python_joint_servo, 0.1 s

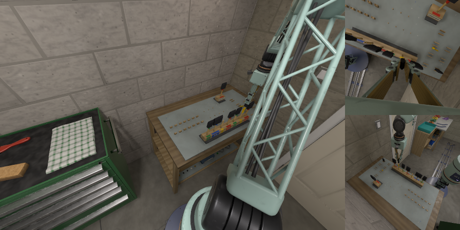R joints 58 42 95 0 43 -73, 461 -699 257, 0 0 -100, 26 -97 0, 16. Torso joints 187. Base. Camera 52 171 860, 63 -34 -70, -48 -88 0
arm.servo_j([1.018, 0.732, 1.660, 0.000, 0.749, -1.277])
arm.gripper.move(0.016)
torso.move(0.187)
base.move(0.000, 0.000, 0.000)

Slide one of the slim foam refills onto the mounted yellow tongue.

arm.servo_j([1.019, 0.741, 1.652, 0.004, 0.759, -1.281])
arm.gripper.move(0.000)
